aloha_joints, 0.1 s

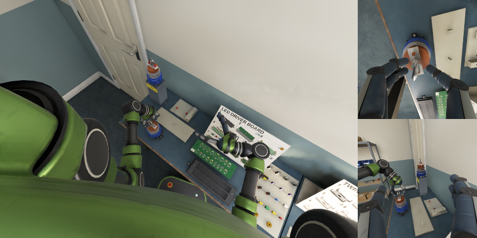R joints 4 -16 110 91 -102 4, 418 -12 398, 53 85 0, 85 -53 0, 126, tips 0 -75 146, 12 74 147, -12 74 147. L joints 27 -8 103 36 -78 115, 430 327 174, -2 0 -100, 80 -59 -1, 35, tips 0 27 145, 12 -25 146, -12 -26 146. Torso joints 839. Camera 92 22 1025, 43 15 -89, 33 -94 0
[0.465, -0.134, 1.798, 0.620, -1.367, 2.009, 0.28, 0.000, 0.027, 0.145, 0.012, -0.025, 0.146, -0.012, -0.026, 0.146, 0.065, -0.274, 1.920, 1.586, -1.775, 0.075, 1.00, 0.000, -0.075, 0.146, 0.012, 0.074, 0.147, -0.012, 0.074, 0.147, 0.839]

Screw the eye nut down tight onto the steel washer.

[0.467, -0.145, 1.901, 0.613, -1.438, 2.058, 0.28, 0.000, 0.026, 0.145, 0.012, -0.026, 0.146, -0.012, -0.026, 0.146, 0.065, -0.275, 1.921, 1.586, -1.775, 0.075, 1.00, 0.000, -0.075, 0.146, 0.012, 0.074, 0.147, -0.012, 0.074, 0.147, 0.839]
